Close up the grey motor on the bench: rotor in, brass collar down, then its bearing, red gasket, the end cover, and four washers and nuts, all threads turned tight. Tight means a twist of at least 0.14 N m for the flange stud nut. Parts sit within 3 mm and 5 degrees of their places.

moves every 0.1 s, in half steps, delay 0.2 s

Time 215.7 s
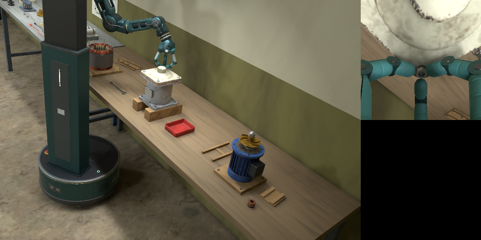C531 R502689709500600499413501549018t500482637i515509637m485508636e425645738

hold
hold
hold
hold
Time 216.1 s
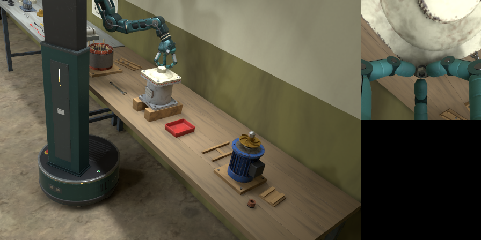C531 R502689709499600499410500544018t500482637i515509637m485508636e425645737

R498500501500502500500t500506500i495497500m504498501
R498500501500510500500
R498502501500544500500
R501502502500580500500t500500499i500500499m505497499
R501502502500598500500t500503498i495497497m504498497
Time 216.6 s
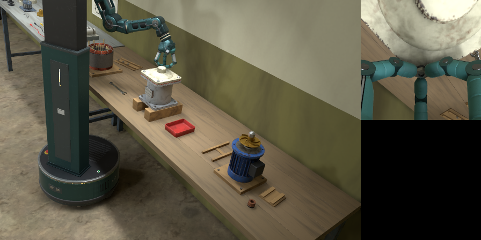C531 R502689709499600499411500546012t500486637i512507637m488507637e425645737

R501502502499602498500t500508494i489494492m510494492
R501502502499602498500t500513491i483490487m514492487
R501500502500602500500t500513490i483490485m515491486
R501500502500602500500i483490486
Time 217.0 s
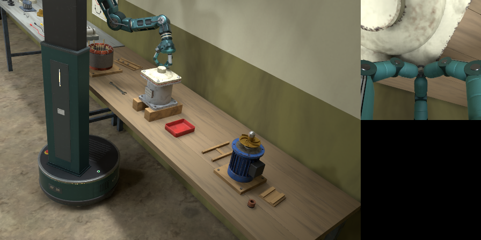C531 R502689709500600500459500591010t500487637i512507637m489506637e431642740

R501500502500600500500
R501500502500600500500t500513491
R501500502500602500500
R503502500500596500500
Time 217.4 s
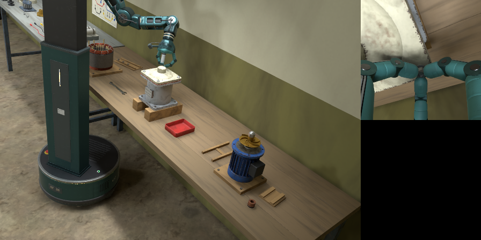C531 R502689709500600500534500594009t500487636i512507637m489506636e443633739

R503502500500560500500
R503502500500522500500
hold
hold
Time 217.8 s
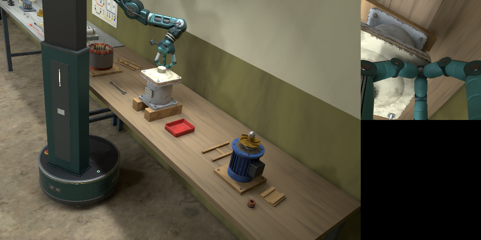C531 R502689709499600499583501556009t500487637i512507637m489506636e454621734

R503502500502496499500t500510493i487492490m512493490
R504500502500488500500t500503498i495497497m504497497
R504502502500452500500t500499500i501500500m499500500
R504502502502414499500t500498500m499501500
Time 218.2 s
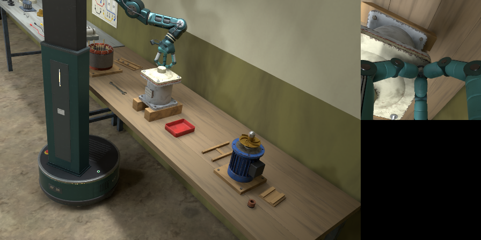C531 R502689709499600500584501555009t500487637i512507637m489506636e454621734

R501502502500396500500t500498500i502501500m497502501
R500500500499394498500t500498499i503502500m497502500
R500500500500394500500t500498499i503502500m497502500
R500500500500394500500
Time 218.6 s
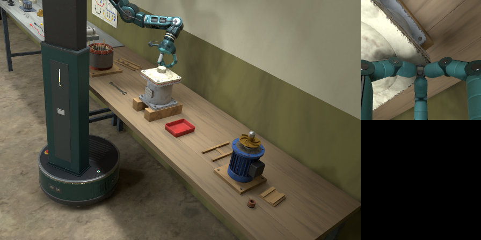C531 R502689709499600500545500589013t500484637i512507637m488507636e446630738

R499500498500394500500
R497500500499396498500
R497500500499396498500
R499500498500402500500
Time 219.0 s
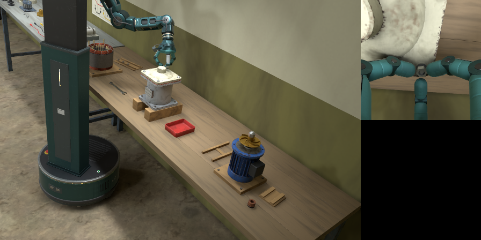C531 R503689709499600500477499597018t500482636i515509637m486508636e433640740

R500500497500440500500
R500500497500478500500
hold
hold
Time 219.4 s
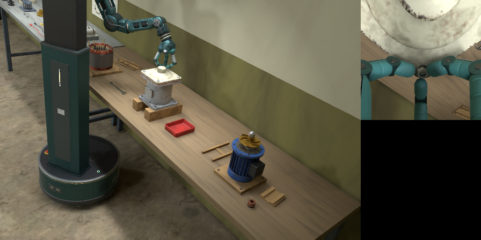C531 R503689709500600499417500556018t500482636i515509637m485508636e426644738

R500500503500476500500
R500500503500472500500
Ri499500500
hold
